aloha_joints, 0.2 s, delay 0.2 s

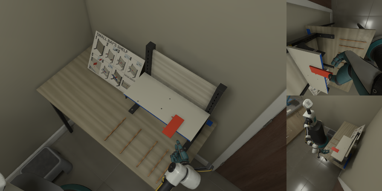R joints 49 61 71 83 -89 131, 575 -550 283, 80 60 -10, -2 -14 -99, 31, tips 15 24 125, 24 70 125, 6 70 126, -10 41 66, -22 39 60. Torso joints 278. Base. Camera 137 -535 1410, 48 20 -86, 40 -91 2
[0.862, 1.059, 1.243, 1.455, -1.556, 2.284, 0.33, 0.015, 0.024, 0.125, 0.024, 0.070, 0.125, 0.006, 0.070, 0.126, -0.010, 0.041, 0.066, -0.022, 0.039, 0.060, 0.278, 0.000, 0.000, 0.000]

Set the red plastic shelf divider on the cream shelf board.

[0.717, 1.100, 1.330, 1.608, -1.389, 2.416, 0.34, 0.015, 0.023, 0.125, 0.023, 0.070, 0.126, 0.006, 0.071, 0.126, -0.010, 0.041, 0.066, -0.021, 0.039, 0.059, 0.278, 0.000, 0.000, 0.000]
